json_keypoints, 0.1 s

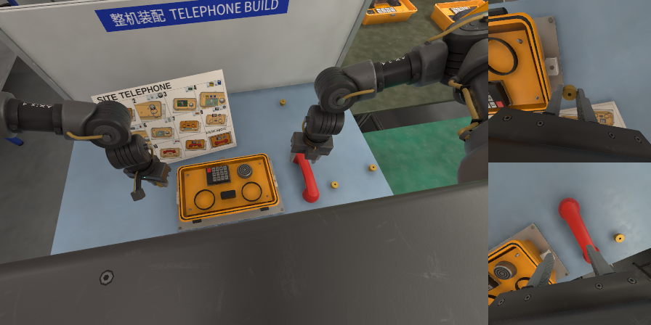R 400 -259 933, 0 0 -100, -26 -96 0, 62. L 403 218 914, 1 0 -100, 31 95 0, 26. Base. Camera 112 -9 1559, 44 -8 -89, -17 -99 0
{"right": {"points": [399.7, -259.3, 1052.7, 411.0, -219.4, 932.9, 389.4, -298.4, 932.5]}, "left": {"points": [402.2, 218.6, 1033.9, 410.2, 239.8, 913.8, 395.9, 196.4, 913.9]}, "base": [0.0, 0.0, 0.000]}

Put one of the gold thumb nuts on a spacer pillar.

{"right": {"points": [399.8, -260.1, 1052.6, 411.2, -220.0, 932.8, 389.6, -299.1, 932.4]}, "left": {"points": [357.0, 177.2, 1048.7, 357.2, 194.4, 928.6, 356.4, 159.4, 928.7]}, "base": [-0.1, 0.0, 0.000]}
